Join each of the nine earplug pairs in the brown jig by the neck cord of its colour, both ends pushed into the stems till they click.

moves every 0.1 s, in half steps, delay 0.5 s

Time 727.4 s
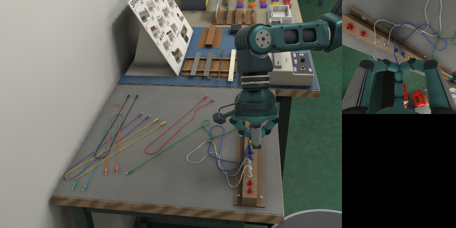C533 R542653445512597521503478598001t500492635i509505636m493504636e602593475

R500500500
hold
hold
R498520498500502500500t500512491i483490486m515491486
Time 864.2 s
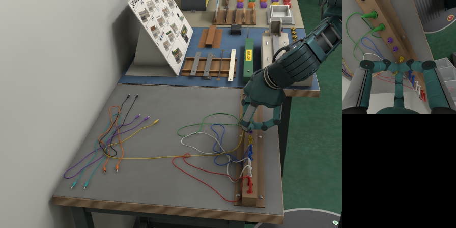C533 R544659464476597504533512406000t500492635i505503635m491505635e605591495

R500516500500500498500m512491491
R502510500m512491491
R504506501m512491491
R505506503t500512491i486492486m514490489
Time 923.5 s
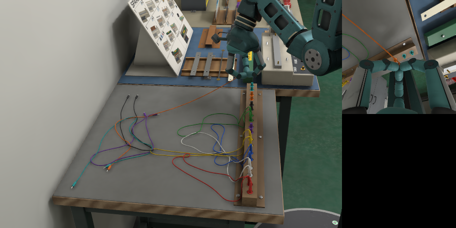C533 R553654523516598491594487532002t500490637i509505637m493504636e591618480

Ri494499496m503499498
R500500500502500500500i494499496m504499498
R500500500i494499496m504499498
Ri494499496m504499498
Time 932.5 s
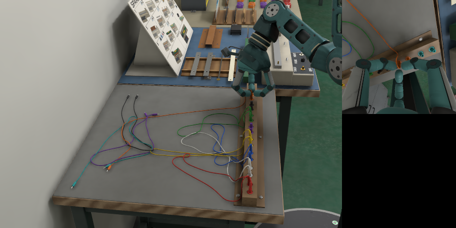C533 R553663514500600500591500541010t500487636i512507637m489506636e600616464

R500500500t500511492i486492489m511494489
R500502500t500510493
R502506498i487492490
R502510498
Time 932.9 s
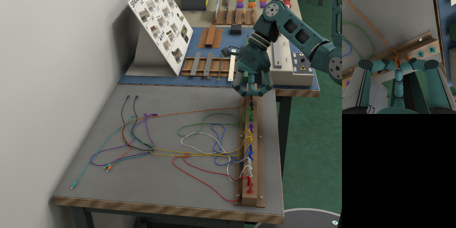C533 R553663514500600500591500541004t500488637i510506637m494504637e600616464

R502510498
R504510497t500510493i485491488m512493489
R504510497t500512492i483490486m514492488
R502512498t500513490i482490484m515491486
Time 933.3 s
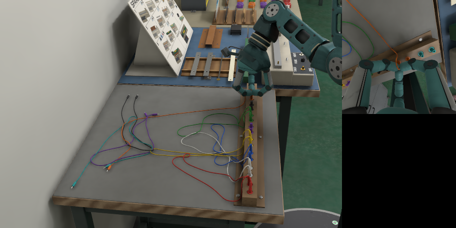C533 R553663514500600500591500542001t500490636i509505636m494503635e600616464

hold
Rt500513491
hold
Ri482490485
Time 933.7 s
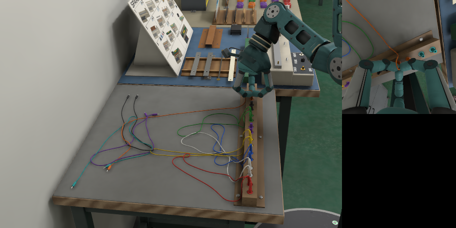C533 R553664514500600500591500541001t500490635i509505636m494503635e600616464

R502508500t500510492i485491487m513493488
R502506500t500502497i495497494m503498495
R500504500t500492501i505503500m492504501
R500502500t500490502i509505501m489506502
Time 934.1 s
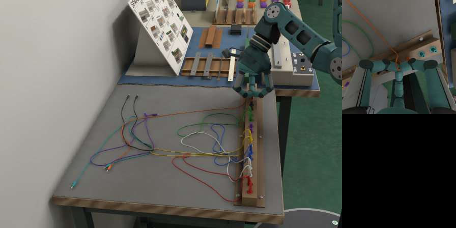C533 R553664514500600500591500542001t500491635i508505635m494503635e600616464

R500498500t500490503i510506503m488507504
R500496500t500495501i506503502m494504502
R500484500t500499500
R500466500i499500500
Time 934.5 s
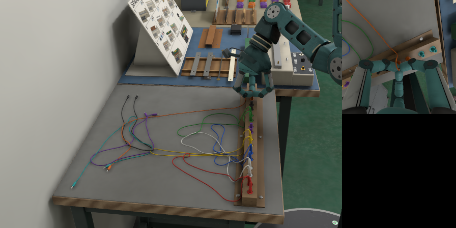C533 R553665514500600500591500542001t500490635i509505635m494504634e600616464

R495452507507490503500
R490450514515474508500t500501500m501500500
R471468535528452510500t500502500i498499500m502499500
R444494564542432511500t500504498i495497497m506497497
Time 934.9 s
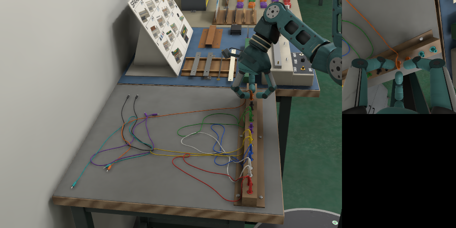C533 R553664514500600500591500541023t500480637i517510636m484510636e600616464

R424508578552420510500t500502500i498499500m502499500
R417510577554416505500t500502499i496498498m504498498
R413508563553414501500t500507496i491495494m509495494
R411504549550412498500t500501500i499499500m501499500
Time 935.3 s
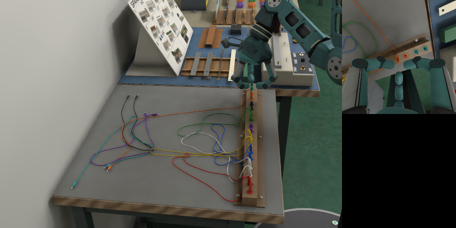C533 R552655516497600505587500550023t500480637i517510637m483510637e599616465

R408502531546410496500t500504498i495497497m506497497
R406498518542410495500t500498503i504503504m496503504
R405496504542410495500
R405496491540408495500
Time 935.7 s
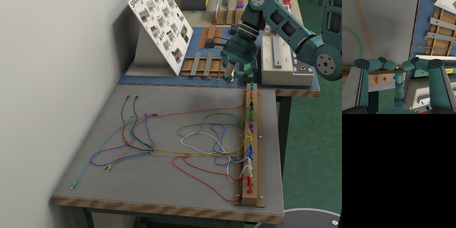C533 R537655532479592534547479586016t500483636i514508635m486508636e594618476

R412496480539408493500
R416496471541410489500
R427500463540410485500
R434502458539410481500
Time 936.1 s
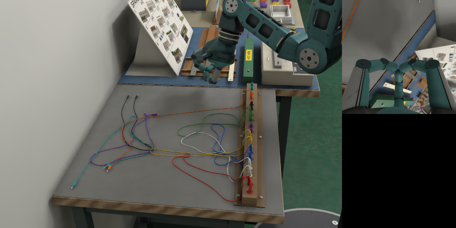C533 R516655540455578542486447584005t500487634i509505633m491505633e586617485

R445504450535410478500
R452506445531408477500
R461508446529406477500
R467508449531406477500
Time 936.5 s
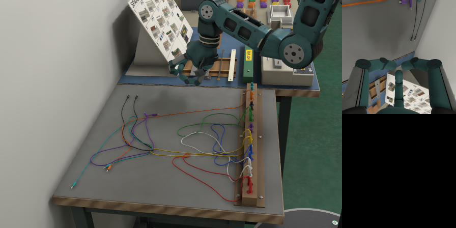C533 R498655537436571528443431545013t500485636i513507636m487507636e576616490

R476506453530408475500
R483506458532410474500
R488504465532410470500
R493504471533412466500
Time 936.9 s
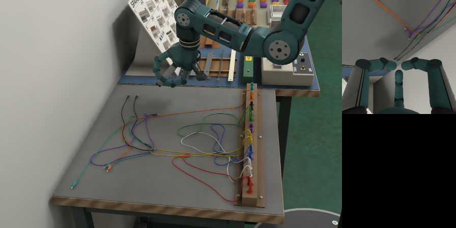C533 R483656524437578500426440469013t500485636i513507636m487507636e565613492

R500502476530414463500
R505502479525416457500
R505506483519420456500
R504512485511428458500
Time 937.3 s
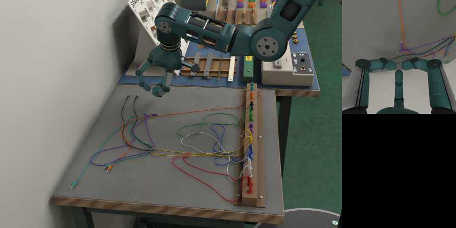C533 R478658514460590483459466415013t500485636i513507636m487507636e556610490

R504522489507448468500
R503534495502474486500
R502530498499490496500
hold
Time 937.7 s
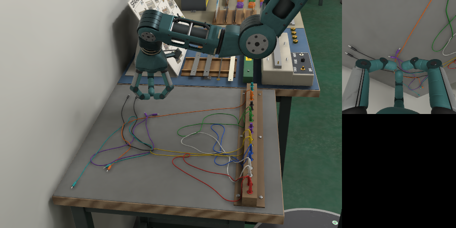C533 R479659508499599490516490402013t500485636i513507636m487507636e547605487

R500502500
hold
hold
R503508506500500502500
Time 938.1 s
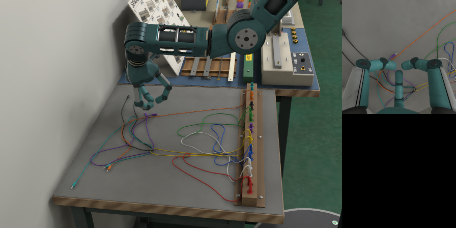C533 R480662506524597500550488414013t500485636i513507636m487507636e541601485

R510522513501500506500
R513532516501498508500
R511532514501498506500
R506526511501500504500
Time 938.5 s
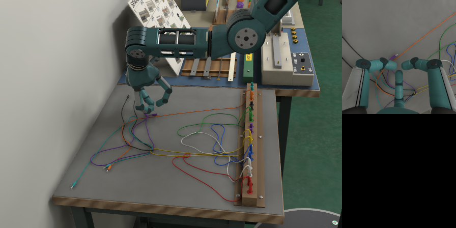C533 R480665506524597500552487415013t500485636i513507636m487507636e541601485

R501518504
R499510504500496500500
R499504508500490500500
R500500510500488502500
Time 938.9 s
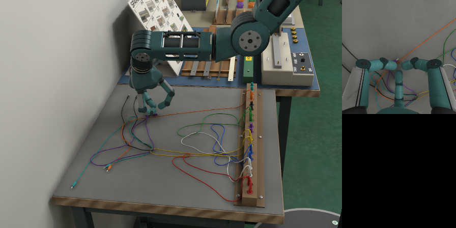C533 R482669509521598501553490416013t500485636i513507636m487507636e544603485

R500500512500486502500
R500500512500486500500
R498500512500486500500
R498500512500486500500
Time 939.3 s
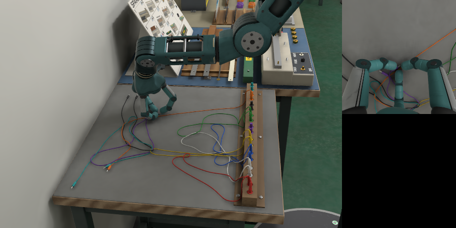C533 R482674510519598501554491416013t500485636i513507636m487507636e545604486

R498500512500486500500
R499494508
R500484500
R498476490500500498500
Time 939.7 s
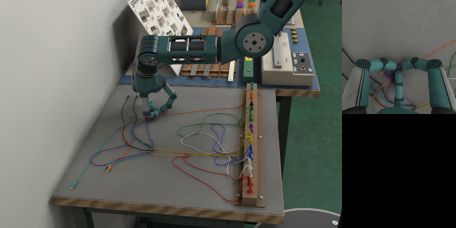C533 R482674513519598503562491422013t500485636i513507636m487507636e547605487

R497472482501500494500
R494472479501500494500
R492474479501498494500
R495480485
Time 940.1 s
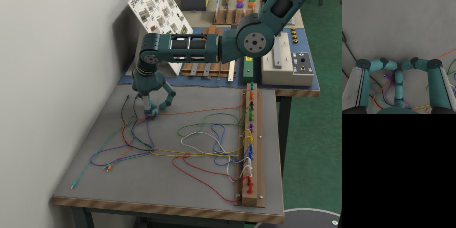C533 R482674515518598505569491428013t500485636i513507636m487507636e548605488

hold
R502498498500500498500
hold
hold
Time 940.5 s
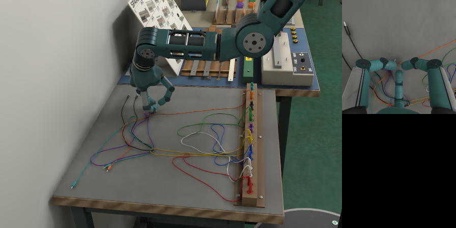C533 R481668512521598505569489428013t500485636i513507636m487507636e546605486

R500490500500488500500
R500478500500474500500
R500480500500458500500
R500490500500450500500
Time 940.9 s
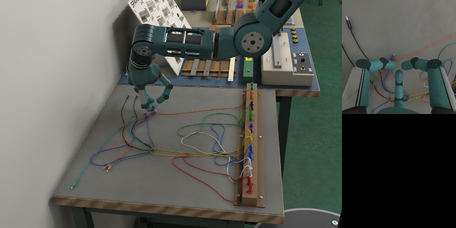C533 R481665510523597506569488428013t500485636i513507636m487507636e545604485

R502512500500464500500
R500526500
R500522500
hold
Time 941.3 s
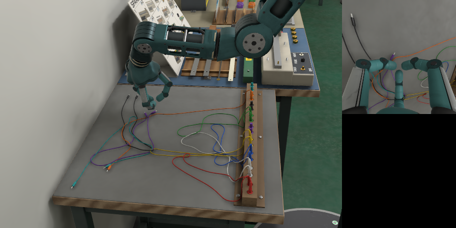C533 R481663510523597508575488435013t500485636i513507636m487507636e547605485

hold
hold
R497516509
R495532517
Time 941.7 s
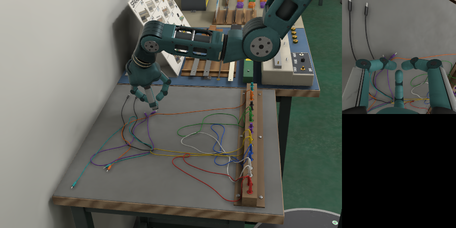C533 R481664510520597514589488456013t500485636i513507636m487507636e550607485

R495536517
R494532513
R497524507
R500516500
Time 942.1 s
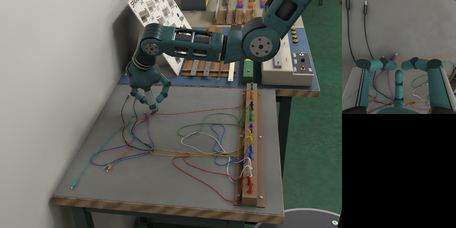C533 R481666510520597514589488456013t500485636i513507636m487507636e550607485

hold
Rt500499500
Rt500503500i498499500m502499500
Rt500505500i496498500m504498500
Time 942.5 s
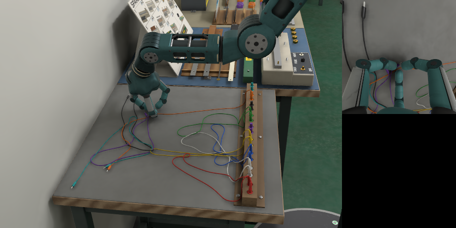C533 R479673514520597513589487456013t500485636i513507636m487507636e548606487

Rm503498501
Rt500504501i496498500m503498501
Rt500499500i496498500m499501500
Ri496498500m499501500
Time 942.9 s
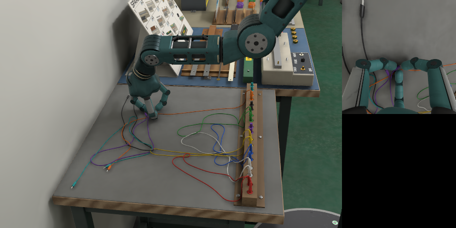C533 R479674513520597514589488456013t500485636i513507636m488507636e548606487

R500504502t500502499i499499499m502499499
Rt500505498i497498497m505497497
Rt500507497i495497496m508496496
Rt500506496m508496495
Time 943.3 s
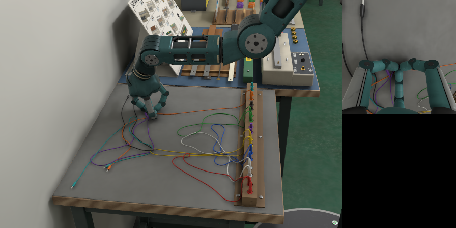C533 R479674513520597514589488456005t500490637i509505636m490506637e548606487

hold
hold
hold
hold
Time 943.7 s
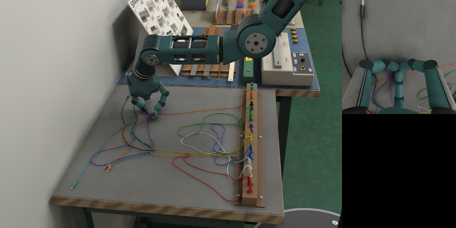C533 R479674514520597514589488456004t500490637i508504636m490506636e548606487

R500494500
R500486500
R500474500
R500466500
R502464500
R500466500
